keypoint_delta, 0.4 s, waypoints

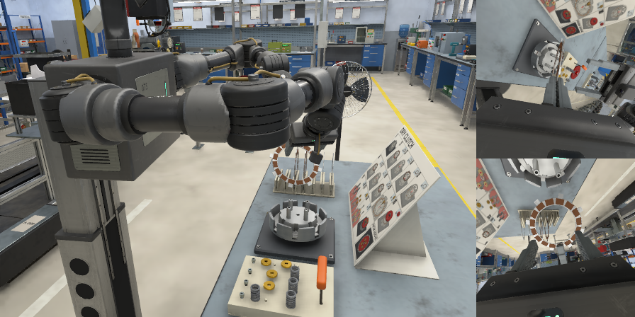R 169 323 897, -10 71 70, -99 0 -14, 74. L 155 333 1002, 10 71 -70, 10 -71 -70, 3. Base. Camera 575, -1 36 93, 100 2 0

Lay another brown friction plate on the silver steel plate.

R496530527 L500500500500503503501496497 B500500500
